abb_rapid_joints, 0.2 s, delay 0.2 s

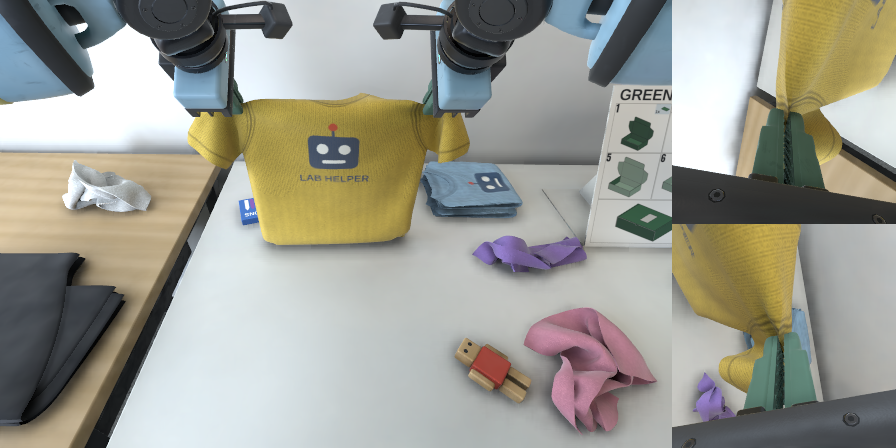R joints 148 29 -105 91 78 -69 -25, 664 -135 1076, 64 1 -76, 76 0 65, 4. L joints 140 30 -93 91 72 -77 -27, 664 141 1077, 64 0 -77, -77 0 -64, 3. Torso joints 361. Base. Head 0 43. Camera 213 0 1267, 73 0 -68, 0 -100 0
T_ROB_R: MoveAbsJ [148.1,28.5,-104.8,90.6,78.4,-69.3,-24.6], vmax, fine, tool0;
T_ROB_R: g_MoveTo 3.5;
T_ROB_L: MoveAbsJ [140.2,30.1,-93.1,90.6,71.9,-77.4,-27.0], vmax, fine, tool0;
T_ROB_L: g_MoveTo 3.3;
Set_torso [360.8];
Set_base [0.0,0.0,0.0];
Set_head [-0.1,43.0];

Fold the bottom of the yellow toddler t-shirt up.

T_ROB_R: MoveAbsJ [147.2,32.2,-105.9,101.1,74.4,-69.4,-17.4], vmax, fine, tool0;
T_ROB_R: g_MoveTo 0.0;
T_ROB_L: MoveAbsJ [139.4,33.6,-95.6,101.2,68.9,-77.4,-19.0], vmax, fine, tool0;
T_ROB_L: g_MoveTo 0.0;
Set_base [0.1,-0.1,0.0];
